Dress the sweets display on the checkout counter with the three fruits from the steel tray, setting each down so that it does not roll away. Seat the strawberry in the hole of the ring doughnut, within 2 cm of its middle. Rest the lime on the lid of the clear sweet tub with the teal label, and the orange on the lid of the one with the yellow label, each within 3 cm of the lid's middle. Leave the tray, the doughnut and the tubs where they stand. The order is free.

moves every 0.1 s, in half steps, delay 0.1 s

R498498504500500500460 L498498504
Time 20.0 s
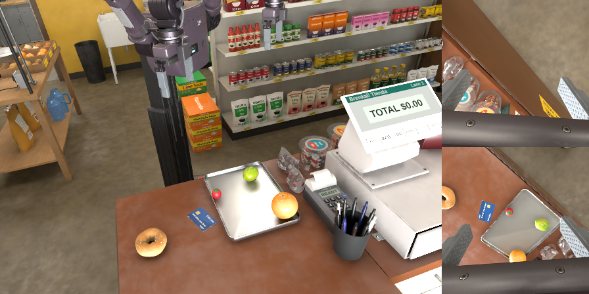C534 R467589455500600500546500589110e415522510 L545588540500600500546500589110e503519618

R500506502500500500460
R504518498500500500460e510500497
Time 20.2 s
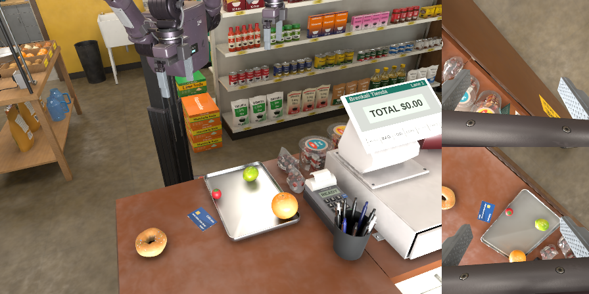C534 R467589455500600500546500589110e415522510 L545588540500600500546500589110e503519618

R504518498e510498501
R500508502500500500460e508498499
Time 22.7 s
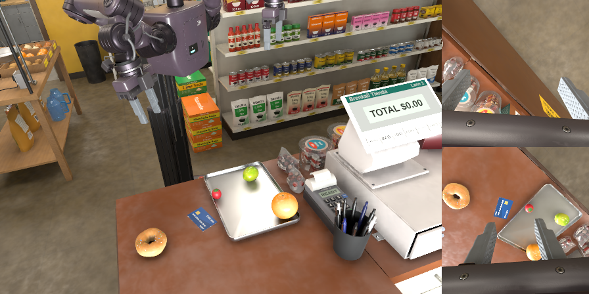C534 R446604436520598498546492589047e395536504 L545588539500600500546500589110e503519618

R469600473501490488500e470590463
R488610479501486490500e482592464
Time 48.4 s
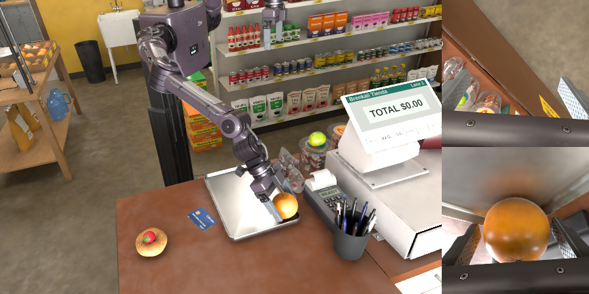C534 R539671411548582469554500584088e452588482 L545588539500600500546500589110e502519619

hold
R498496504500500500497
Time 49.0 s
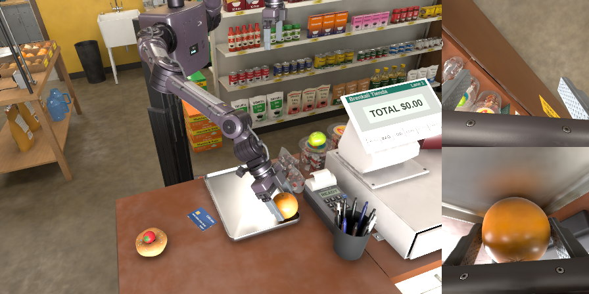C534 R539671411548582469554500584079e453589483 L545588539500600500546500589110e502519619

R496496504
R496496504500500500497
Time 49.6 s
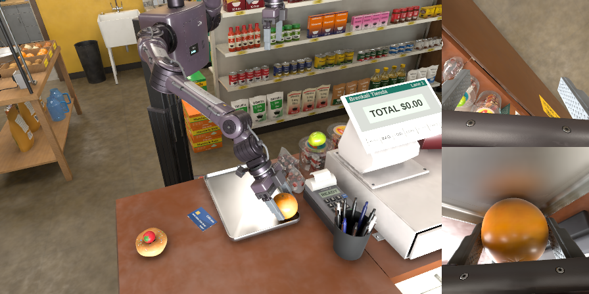C534 R539671411548582469554500584072e453589483 L545588539500600500546500589110e502519619

R497496506500500498497
hold
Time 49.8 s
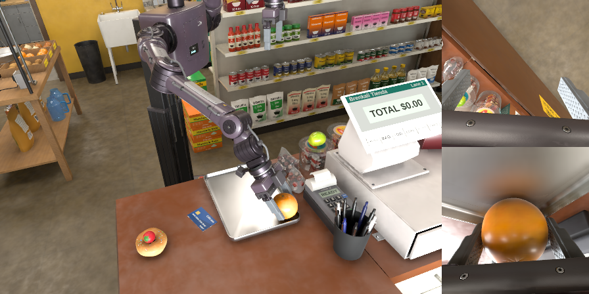C534 R539671411548582469554500584072e453589483 L545588539500600500546500589110e502519619

R496488504
R498474504
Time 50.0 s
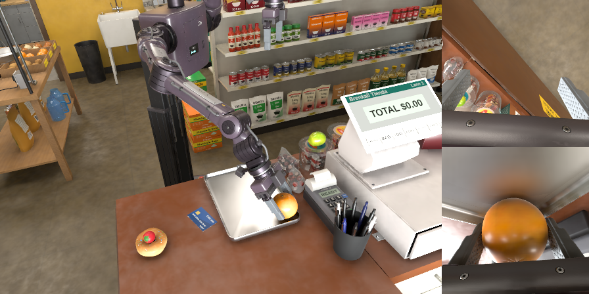C534 R539671411549582469554500584071e452589483 L545588539500600500546500589110e502519619

R501448506498498500500
R501420512
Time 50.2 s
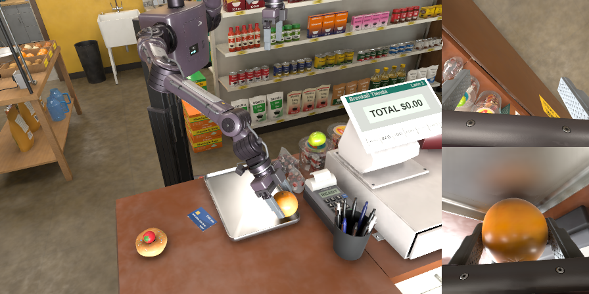C534 R539668411549582469554500584071e452588482 L545588539500600500546500589110e502519619

R505404528500496500500e485450496
R511404547
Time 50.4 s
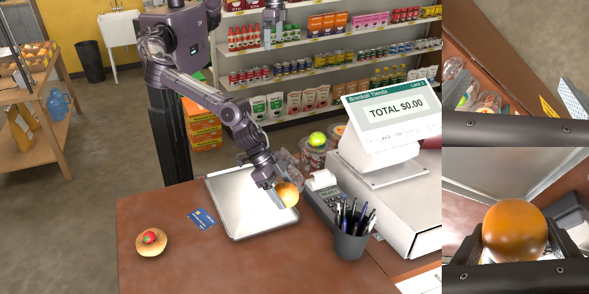C534 R540658412549582469553500585071e449584481 L545588539500600500546500589110e502519619

R519416564500496500500
R527430580500496500500
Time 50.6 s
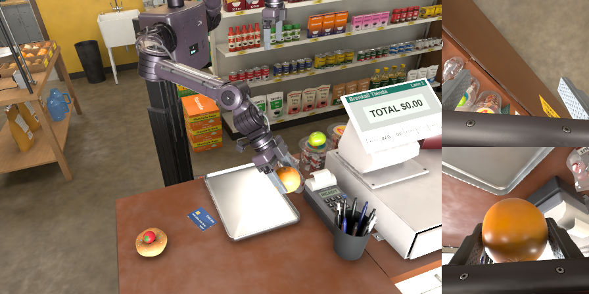C534 R541648418550582470552500586071e446578481 L545588540500600500546500589110e502519619

R532440589500496500500
R534444593500496500500
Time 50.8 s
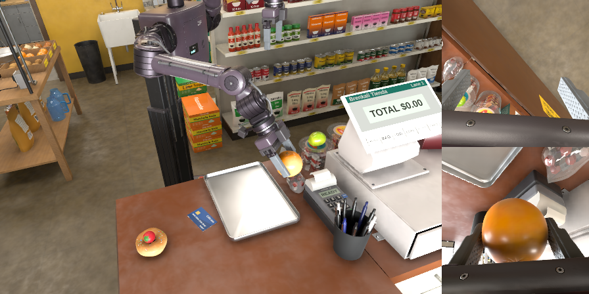C534 R545641427550582471550500587071e443574480 L545588540500600500546500589110e502519619

R534448593500496500500e513472507
R536452593500496500500
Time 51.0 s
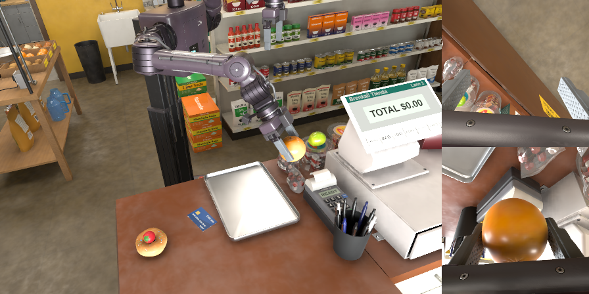C534 R549636437550582472549500587071e442572480 L545588539500600500546500589110e502519619

R544456592500496500500
R556462591500494500500
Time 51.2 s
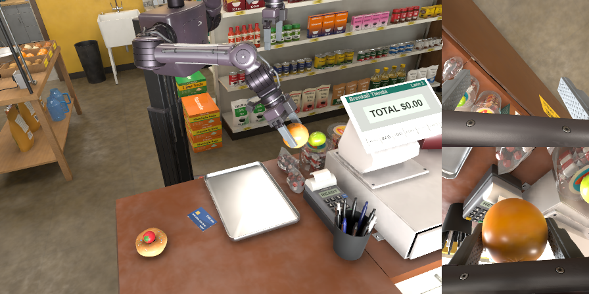C534 R553631447551582472548500588071e444569481 L545588540500600500546500589110e502519619

R567472583
R577482578502496500500
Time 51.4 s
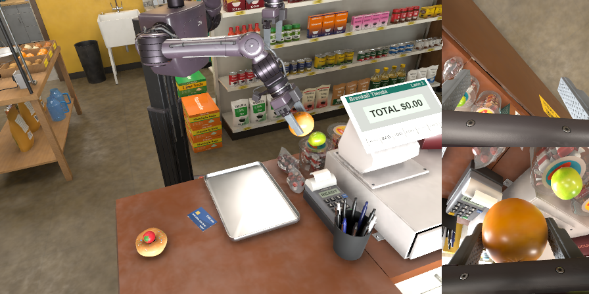C534 R560627456551582473546500589071e448567483 L545588540500600500546500589110e502519619

R582490570502496500500e586490537
R587496561500496500500e592494546
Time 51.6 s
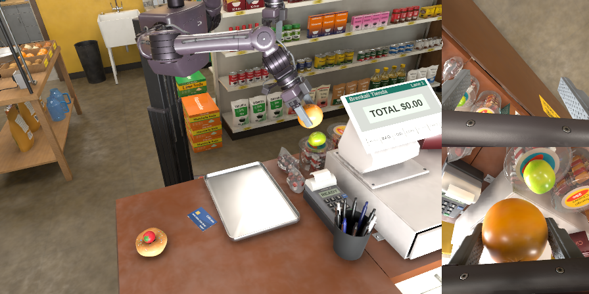C534 R569626464551582475545500590071e456566486 L545588539500600500546500589110e502519618

R591504557498496500500e597504558
R592510552500496500500e600514570
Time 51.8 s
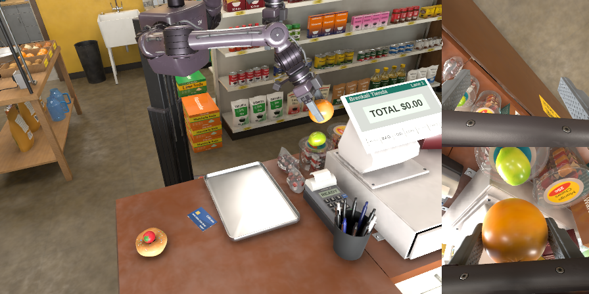C534 R579626470551582475543500590071e466565490 L545588539500600500546500589110e502518618

R592514548500496498500e603520581
R589522545500496498500e603532600
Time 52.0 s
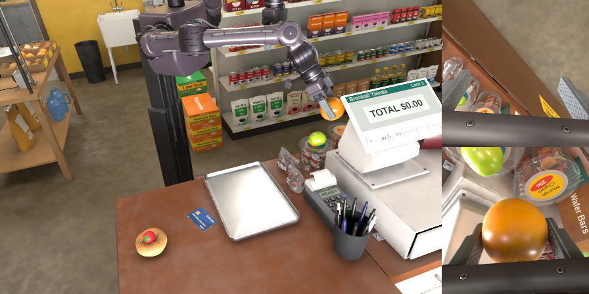C534 R590628476552582476542500591071e476566498 L545588540500600500546500589110e502519618

R570530537498496498500e589538601
R545542527498496498500e561544582
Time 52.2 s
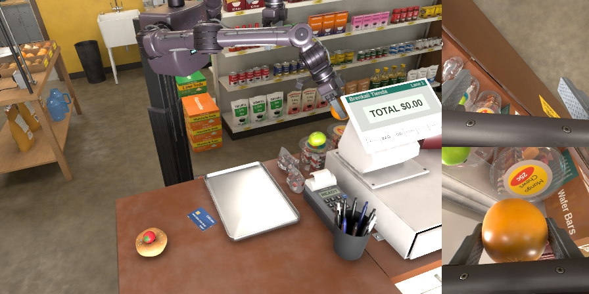C534 R600631480552582477541500591071e487569508 L545588539500600500546500589110e502519618

R520544514e536544550
R501540506500498498500e517534526
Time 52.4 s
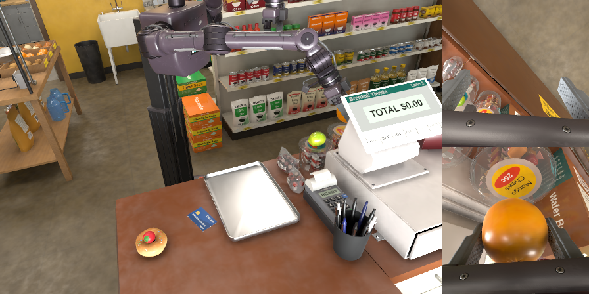C534 R604637483553582477539500592071e493573516 L545588540500600500546500589110e502518618

R492524501e510522515 Le507508491
R490510499e505512510
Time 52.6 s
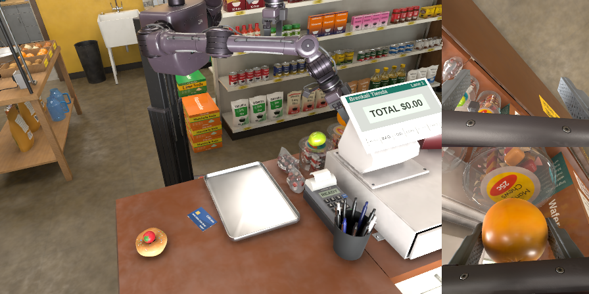C534 R605640483553582478539500592071e495576518 L545588540500600500546500589110e502518618

Re505510510 Le505516491
hold
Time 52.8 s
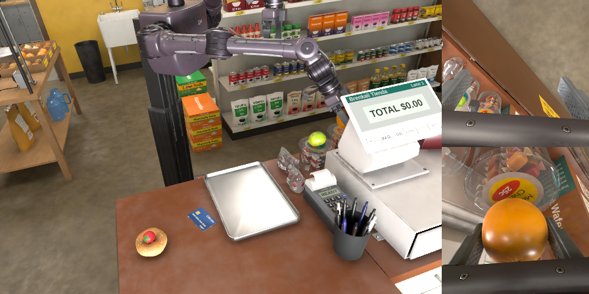C534 R605641482553582478539500592071e495577518 L545588539500600500546500589110e502518618

hold
hold
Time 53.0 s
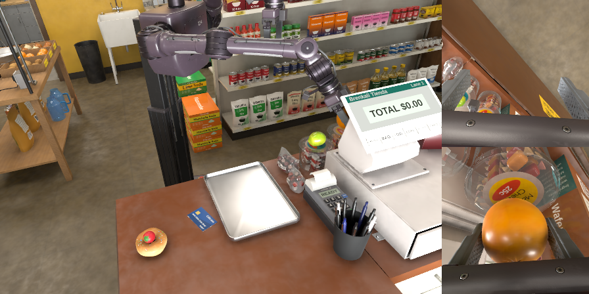C534 R605642482553582478539500592071e495577518 L545588539500600500546500589110e502519618

hold
R490504505
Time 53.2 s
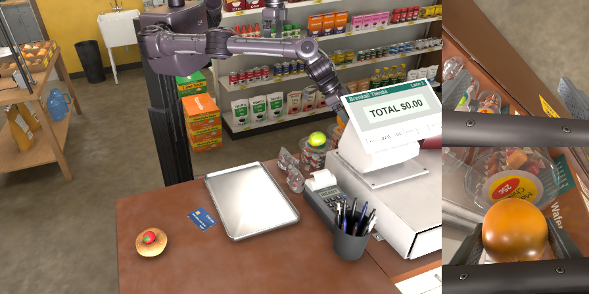C534 R605641482553582478539500592071e495577518 L545588540500600500546500589110e502519618

R489512507
R489514507
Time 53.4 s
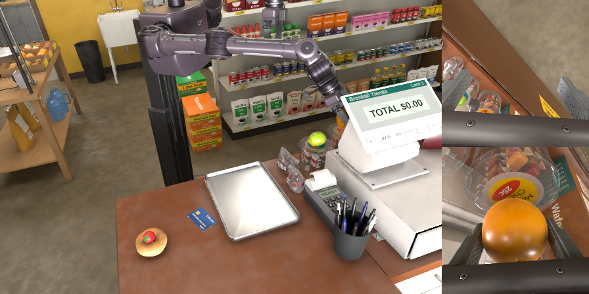C534 R604643482553582478539500592071e494577517 L545588540500600500546500589110e502519618

R490514505
R490510503
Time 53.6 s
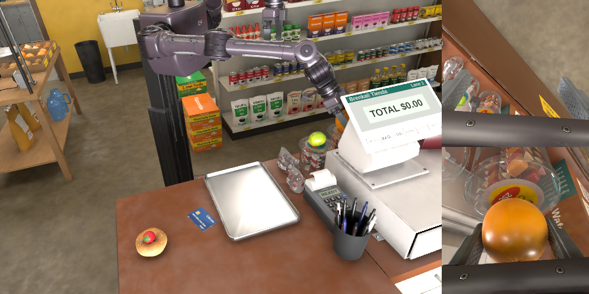C534 R604644483553582478539500592071e494578516 L545588539500600500546500589110e502519618

R492506505500500500521
R494502505
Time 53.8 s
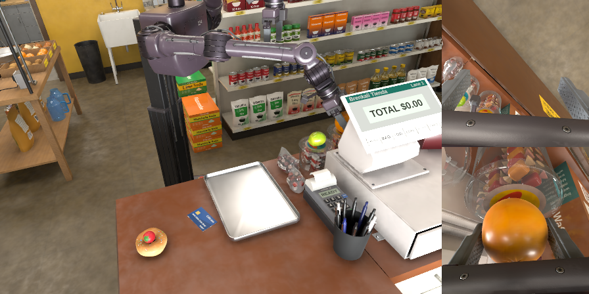C534 R604646482553582478539500592071e493578515 L545588539500600500546500589110e502519618

hold
hold
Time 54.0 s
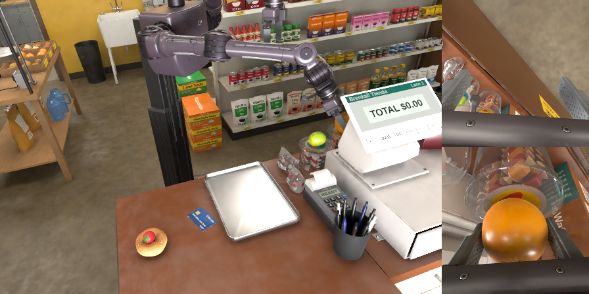C534 R604646482553582478539500592071e493579516 L545588539500600500546500589110e502519618

hold
hold
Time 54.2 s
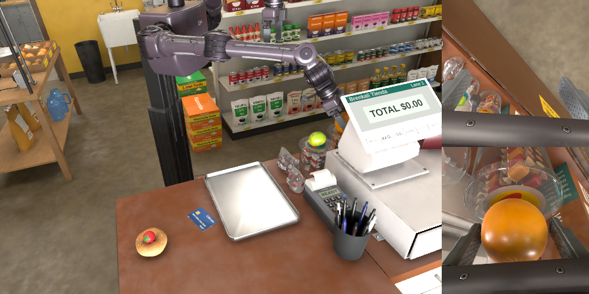C534 R604646483553582478539500592090e494579516 L545588540500600500546500589110e502519618

hold
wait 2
R492498505
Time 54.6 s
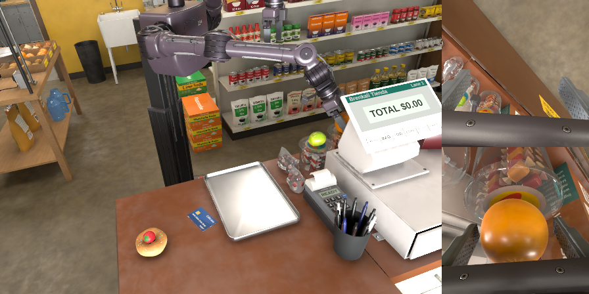C534 R604646482553582478539500592092e494579516 L545588540500600500546500589110e502519618

R490496505
R488496505
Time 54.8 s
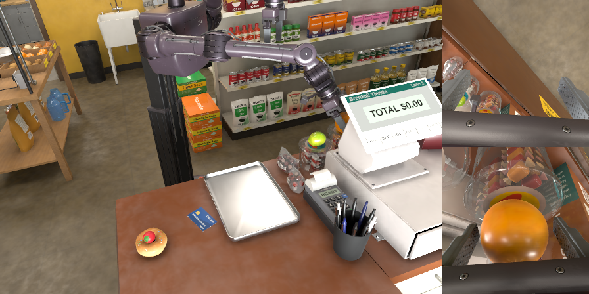C534 R604646483553582478539500592092e493579516 L545588540500600500546500589110e502519618

hold
hold
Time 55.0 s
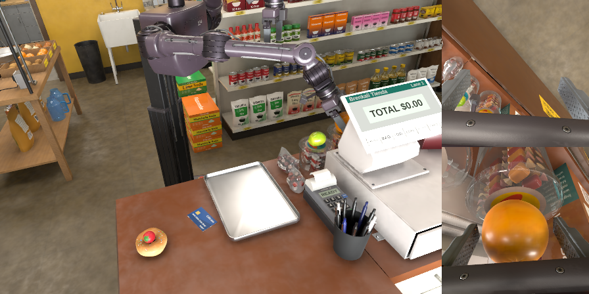C534 R603646483553582478539500592092e492578514 L545588540500600500546500589110e502519618

hold
R491490507
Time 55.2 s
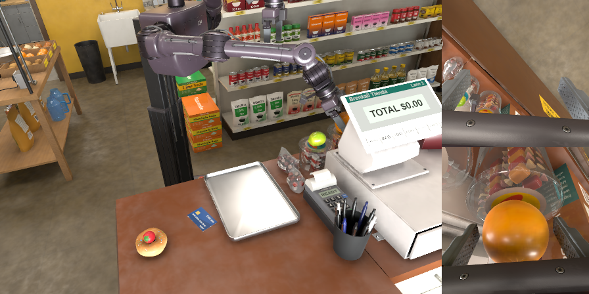C534 R603646483553582478539500592092e492578514 L545588539500600500546500589110e502519618

R481478510
R469456513
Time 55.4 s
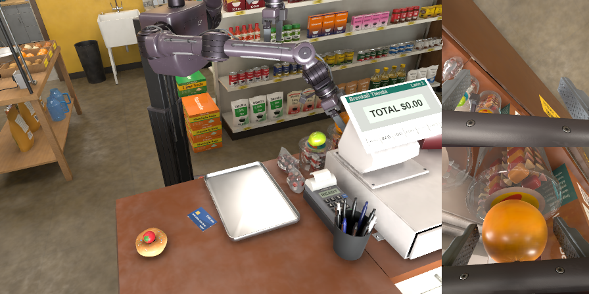C534 R602645483553582478539500592092e492578513 L545588540500600500546500589110e502519618

R456440517500500500518e466454461
R442434520
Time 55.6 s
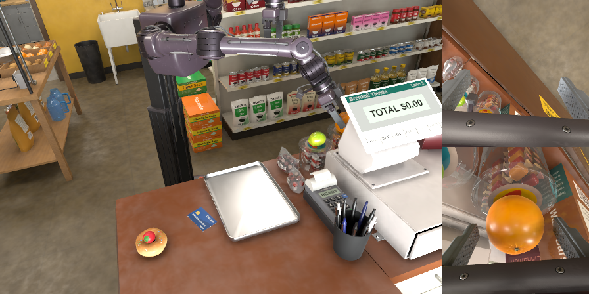C534 R599639484554581478539500592092e488574508 L545588539500600500546500589110e502519618

R432438519
R419454513
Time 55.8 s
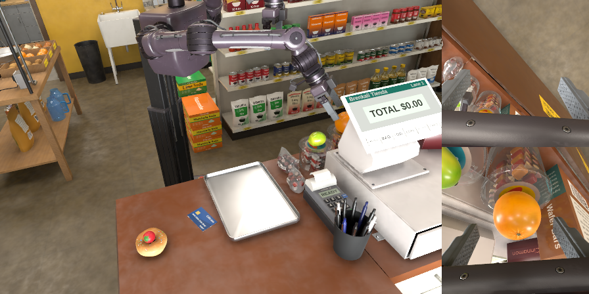C534 R592632486554581478539500592095e482568502 L545588540500600500546500589110e502519618

R410474508
R406486502e425488454
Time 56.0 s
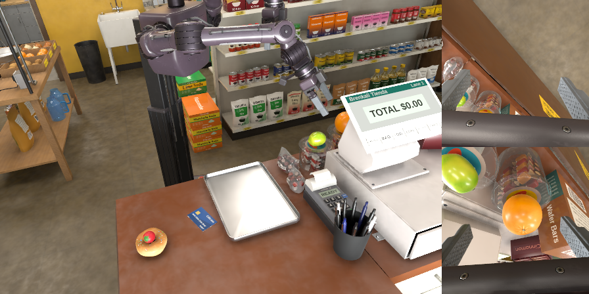C534 R582628487554581478539500592110e474565496 L545588540500600500546500589110e502519618

R403492500e423490460
R410494502
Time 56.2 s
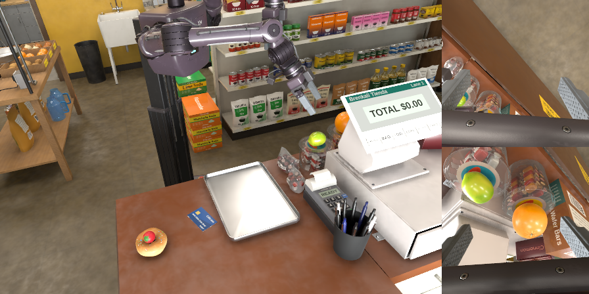C534 R572627487554581478539500592110e464563490 L545588539500600500546500589110e502519618

R422496502
R444498502
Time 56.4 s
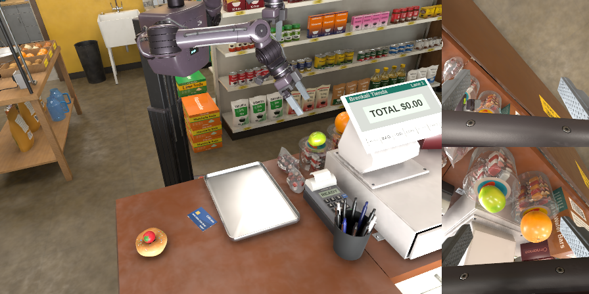C534 R563626487554581478539500592110e455563486 L545588539500600500546500589110e502519618

R466498504
R484498504
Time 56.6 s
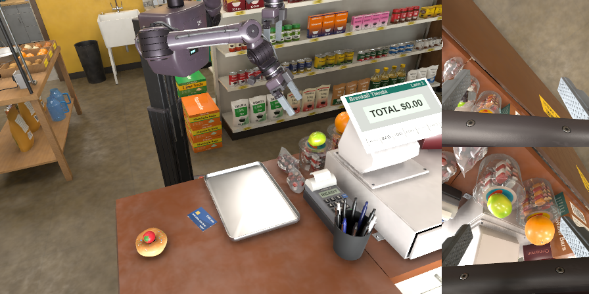C534 R557626487554581478539500592110e449563484 L545588539500600500546500589110e502519618

hold
hold
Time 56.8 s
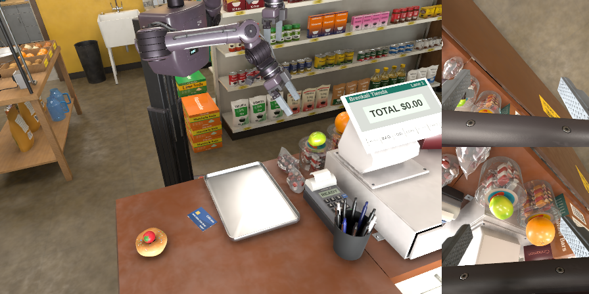C534 R556626487554582478539500592110e448564483 L545588540500600500546500589110e502519618

hold
hold
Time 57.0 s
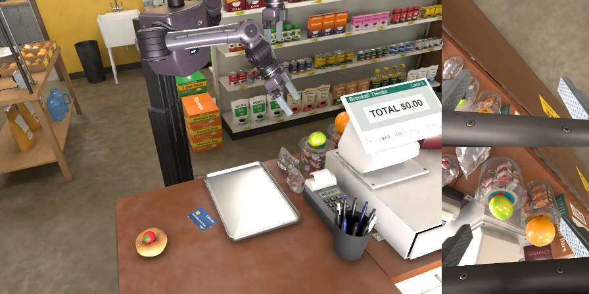C534 R556626487553582478539500592110e448564483 L545588540500600500546500589110e502519618

hold
R500498502
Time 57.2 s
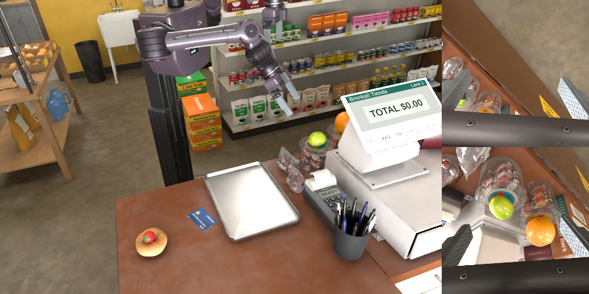C534 R556626487553582478539500592110e448564483 L545588540500600500546500589110e502519618

R502498502
hold
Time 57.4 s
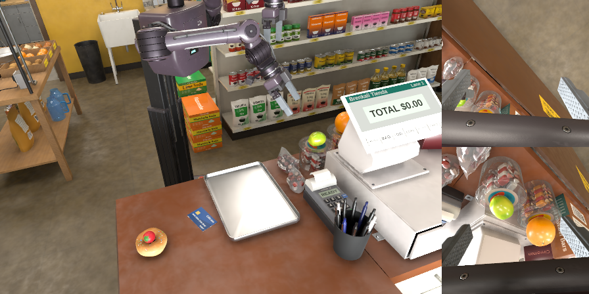C534 R556626487553582478539500592110e448564483 L545588539500600500546500589110e502519618

hold
hold
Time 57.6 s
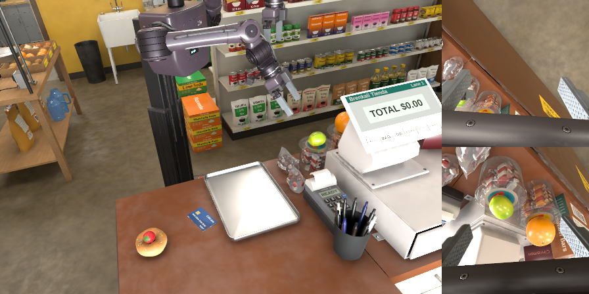C534 R557626487553582478539500592110e448564483 L545588539500600500546500589110e502519618

R498498502
hold
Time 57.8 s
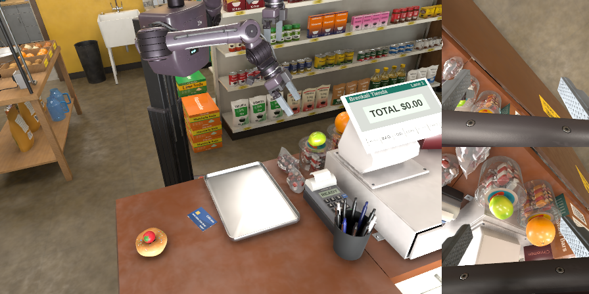C534 R557626487553582478539500592110e448564483 L545588539500600500546500589110e502519618

hold
hold
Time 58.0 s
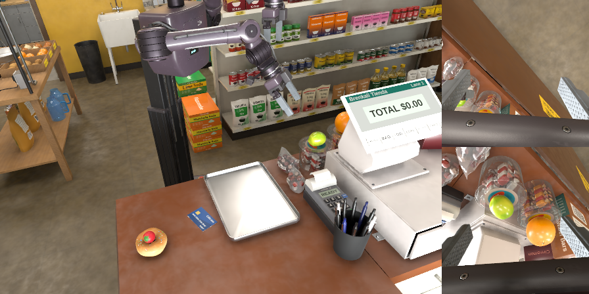C534 R557626487553582478539500592110e448564483 L545588539500600500546500589110e502519618

hold
hold
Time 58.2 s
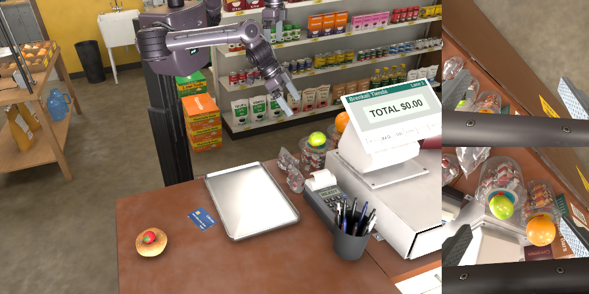C534 R557626487553582478539500592110e448564483 L545588539500600500546500589110e502519618

done
